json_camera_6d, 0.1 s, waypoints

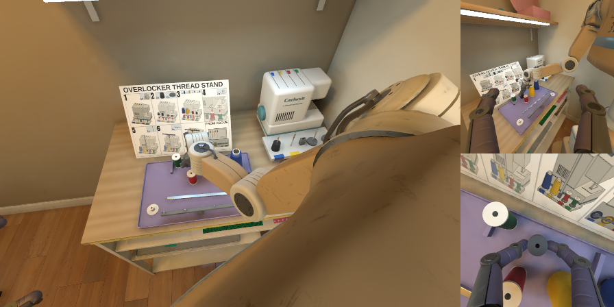R -146 37 847, -20 29 94, 88 -38 30, 28, tips 0 -22 146, 0 22 146. L -321 155 300, 65 -50 57, 75 53 -40, 126, tips 0 75 146, 0 -74 147. Base. Head -48 52. Camera 725, 0 -62 -79
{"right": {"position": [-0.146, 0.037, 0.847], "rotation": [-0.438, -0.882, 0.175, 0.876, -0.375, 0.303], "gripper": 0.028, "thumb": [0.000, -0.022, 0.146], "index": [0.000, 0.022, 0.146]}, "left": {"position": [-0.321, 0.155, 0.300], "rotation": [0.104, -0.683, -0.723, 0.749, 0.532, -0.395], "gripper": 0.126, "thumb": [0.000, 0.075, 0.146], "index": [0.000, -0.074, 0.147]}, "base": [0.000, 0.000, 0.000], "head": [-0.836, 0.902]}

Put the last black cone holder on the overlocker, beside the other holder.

{"right": {"position": [-0.141, 0.026, 0.839], "rotation": [-0.438, -0.882, 0.175, 0.876, -0.375, 0.302], "gripper": 0.013, "thumb": [0.000, -0.007, 0.140], "index": [0.000, -0.001, 0.137]}, "left": {"position": [-0.321, 0.155, 0.300], "rotation": [0.105, -0.683, -0.723, 0.749, 0.533, -0.394], "gripper": 0.126, "thumb": [0.000, 0.075, 0.146], "index": [0.000, -0.074, 0.147]}, "base": [0.000, 0.000, 0.001], "head": [-0.831, 0.901]}
